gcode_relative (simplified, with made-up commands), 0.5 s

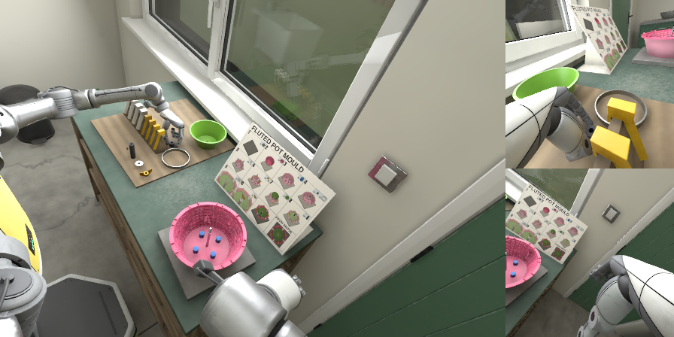R 449 -462 333, 0 0 -100, 100 0 0, 104, tips 9 -10 133, 25 112 135, 6 113 135, -11 113 131. L 662 335 27, -28 -32 -91, -75 66 0, 11, tips 16 -32 134, 17 -71 135, 7 -47 79, -11 -43 71. Base. Camera 237 -513 867, 55 46 -70, 77 -60 22

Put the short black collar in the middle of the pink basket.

T2 G91 G1 X-0.2 Y0.5 Z-0.3 A0.0 B0.0 C0.0 S6.2
T2 M100 (thumb) 1.2 -7.7 0.2
T2 M100 (index) 0.8 7.8 0.1
T2 M100 (middle) -1.0 0.0 0.6
